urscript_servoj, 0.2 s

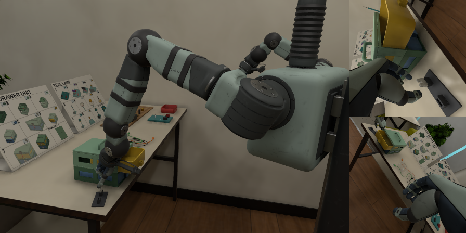R joints 113 83 98 119 77 -18 -84, 414 -311 1096, 1 1 -100, 77 63 1, 32, tips 13 17 105, 17 61 106, 3 61 106, -10 62 102. L joints 117 6 -12 104 -24 28 -61, 550 258 854, 27 33 -91, -75 66 1, 16, tips 13 -19 105, 13 -60 105, 5 -36 62, -9 -34 56. Torso joints 759. Base. Camera -167 724 1323, 63 -73 -27, -75 -66 4
servoj([1.9807, 1.4419, 1.7138, 2.0797, 1.3481, -0.3085, -1.4724]) # right
rq_move(155) # right
set_thumb([0.013, 0.017, 0.105]) # right
set_index([0.017, 0.061, 0.106]) # right
set_middle([0.003, 0.061, 0.106]) # right
set_ring([-0.010, 0.062, 0.102]) # right
servoj([2.0335, 0.0974, -0.2054, 1.8114, -0.4105, 0.4861, -1.0560]) # left
rq_move(203) # left
set_thumb([0.013, -0.019, 0.105]) # left
set_index([0.013, -0.060, 0.105]) # left
set_middle([0.005, -0.036, 0.062]) # left
set_ring([-0.009, -0.034, 0.056]) # left
set_torso([0.759])
set_base([0.000, 0.000, 0.0000])

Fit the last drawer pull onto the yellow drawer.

servoj([1.9912, 0.0959, -0.1941, 1.7863, -0.4040, 0.5054, -1.0528]) # left
set_index([0.013, -0.060, 0.106]) # left
set_middle([0.005, -0.037, 0.062]) # left
set_ring([-0.009, -0.033, 0.055]) # left
set_base([0.000, 0.000, -0.0003])
